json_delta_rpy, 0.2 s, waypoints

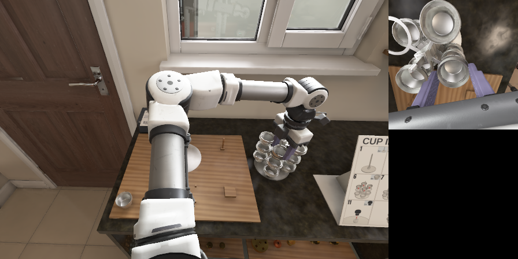R 574 -416 158, 1 0 -100, -100 -3 -1, 51. Base. Head -15 43. Camera 250 -22 640, 71 -19 -68, -26 -97 0

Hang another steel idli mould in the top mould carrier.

{"arm": {"position": {"x": -0.4, "y": -0.2, "z": -1.8}, "grip": 0.59}, "base": {"forward": -0.1, "left": -0.1, "turn_left": 0.0}}
